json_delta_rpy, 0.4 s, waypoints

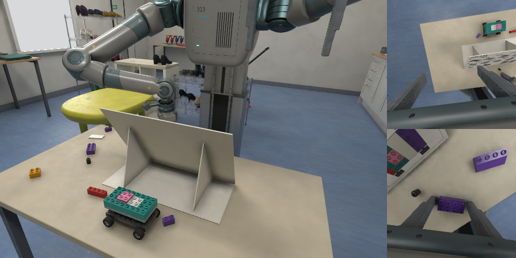R 281 -136 758, 0 0 -100, -72 -70 0, 82. L 551 286 1215, 0 0 -100, 0 -100 0, 128. Base. Camera 1050 301 1249, -84 -34 -42, -39 92 3

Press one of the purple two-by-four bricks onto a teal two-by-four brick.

{"right": {"position": {"x": 5.4, "y": -5.6, "z": 21.8}, "rotation": {"roll": 0.1, "pitch": 0.0, "yaw": -0.5}, "grip": 0.36}, "left": {"position": {"x": 0.0, "y": -0.5, "z": 0.3}, "rotation": {"roll": 0.0, "pitch": -0.1, "yaw": 0.0}}, "base": {"forward": 0.0, "left": 0.1, "turn_left": 0.0}}
